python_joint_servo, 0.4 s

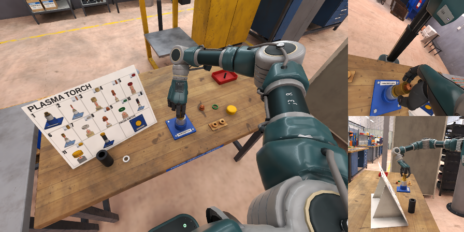R joints 89 45 -108 72 125 -93 -127, 503 -234 137, 1 1 -100, -86 51 0, 41, tips 15 19 124, 24 74 125, 6 75 126, -10 41 66, -21 39 59. Torso joints 765. Base. Head -24 53. Camera 123 -34 659, 55 -24 -80, -40 -92 0
arm.servo_j([1.545, 0.783, -1.880, 1.261, 2.185, -1.622, -2.220])
arm.gripper.move(0.041)
arm.move_thumb(0.015, 0.019, 0.124)
arm.move_index(0.024, 0.074, 0.125)
arm.move_middle(0.006, 0.075, 0.126)
arm.move_ring(-0.010, 0.041, 0.066)
arm.move_little(-0.021, 0.039, 0.059)
torso.move(0.765)
base.move(0.000, 0.000, 0.000)
head.move(-0.413, 0.918)

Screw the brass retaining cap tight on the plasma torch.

arm.servo_j([1.558, 0.663, -1.921, 1.260, 1.981, -1.795, -2.625])
arm.gripper.move(0.040)
arm.move_thumb(0.016, 0.019, 0.124)
arm.move_middle(0.006, 0.074, 0.126)
arm.move_ring(-0.010, 0.041, 0.065)
torso.move(0.770)
